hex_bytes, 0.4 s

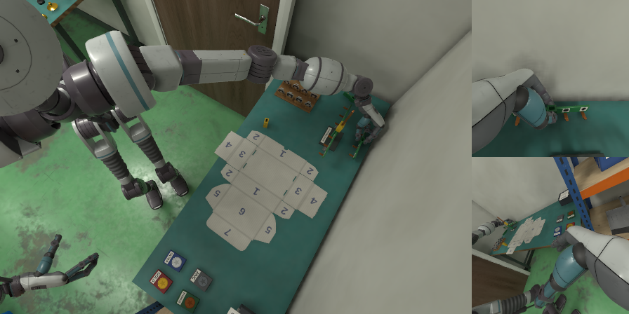R -571 1006 21, 31 44 84, 86 24 -44, 119, tips 21 -14 152, 30 130 154, 6 130 155. L 580 1145 502, -18 84 -52, -94 0 33, 3, tips 21 -39 153, 26 -70 155, 9 -54 80. Base. Camera 1183, 0 94 34, 100 0 0

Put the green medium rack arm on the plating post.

8008008008008008000008008008008008008008008008009F489A4307618017EAFFF800800800800800800800800800800800800
